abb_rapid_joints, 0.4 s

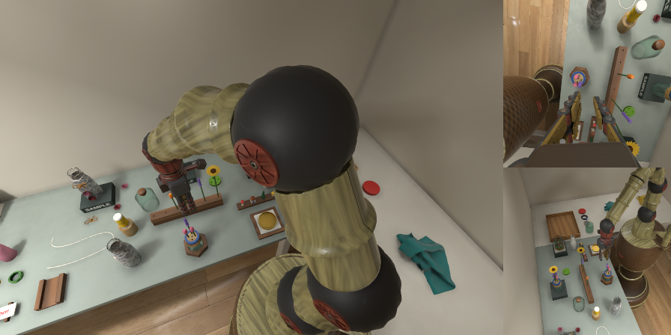R joints -12 -5 28 110 0 47 -73, 462 98 269, 1 0 -100, 100 -9 1, 26. Torso joints 254. Camera 34 148 939, 50 -37 -78, -59 -81 0
MoveAbsJ [-12.5,-4.8,28.0,109.6,0.3,46.8,-72.7], vmax, fine, tool0;
g_MoveTo 26.0;
Set_torso [253.5];

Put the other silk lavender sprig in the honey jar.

MoveAbsJ [-2.8,2.3,25.4,100.4,0.8,51.6,-75.2], vmax, fine, tool0;
g_MoveTo 28.2;
